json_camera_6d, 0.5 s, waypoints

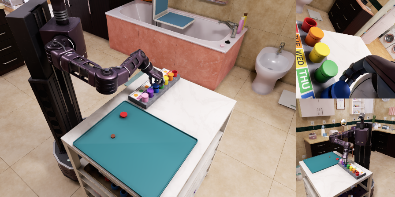R 45 -79 1188, -1 74 67, 100 4 -3, 30, tips 12 16 104, 20 59 106, 5 59 105, -9 36 47, -18 35 43. Base. Camera 823, 1 -74 -67
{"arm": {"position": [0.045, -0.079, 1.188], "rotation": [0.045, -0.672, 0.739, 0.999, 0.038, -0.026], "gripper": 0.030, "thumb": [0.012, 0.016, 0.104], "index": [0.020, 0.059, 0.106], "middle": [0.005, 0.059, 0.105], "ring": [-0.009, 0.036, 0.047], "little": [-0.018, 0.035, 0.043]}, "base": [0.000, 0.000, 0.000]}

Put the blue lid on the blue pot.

{"arm": {"position": [0.046, -0.074, 1.194], "rotation": [0.044, -0.633, 0.773, 0.999, 0.027, -0.035], "gripper": 0.016, "thumb": [0.012, 0.030, 0.101], "index": [0.020, 0.054, 0.105], "middle": [0.005, 0.051, 0.103], "ring": [-0.008, 0.034, 0.048], "little": [-0.018, 0.033, 0.044]}, "base": [0.000, 0.000, 0.000]}
